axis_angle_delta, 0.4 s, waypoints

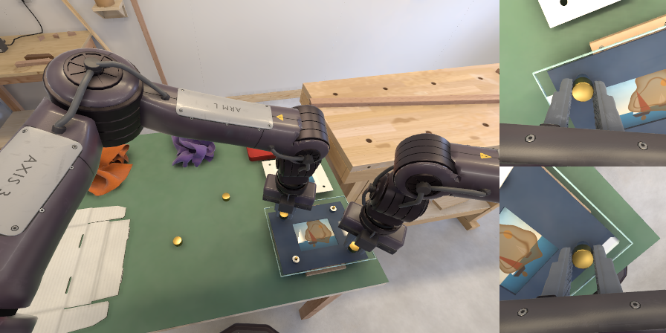R 353 -238 60, 0 0 -100, -50 -86 0, 22. L 432 -77 60, 0 0 -100, -22 -97 0, 21. Base. Head 2 50. Camera 134 0 601, 64 2 -77, 4 -100 0

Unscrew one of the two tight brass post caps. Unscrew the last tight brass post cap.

right position: -0.1 0.0 0.0; rotation: 0.00 0.01 1.00 55.5; gripper: 0.0
left position: -0.1 -0.1 0.0; rotation: 0.00 0.00 1.00 54.9; gripper: 0.0
base: 0.0 0.0 0.0
